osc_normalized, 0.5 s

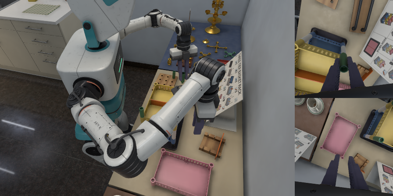R 450 -290 381, 0 0 -100, 0 100 0, 24. L 449 107 272, 5 -20 -98, 97 24 0, 19. Base. Camera 316 -692 969, -6 68 -73, 100 3 -5

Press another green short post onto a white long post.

[0.000, 0.000, 0.000, 0.000, 0.000, 0.000, 0.63, 0.026, -0.193, 0.094, 0.000, 0.006, 0.019, 0.99, 0.000, 0.000, 0.000]
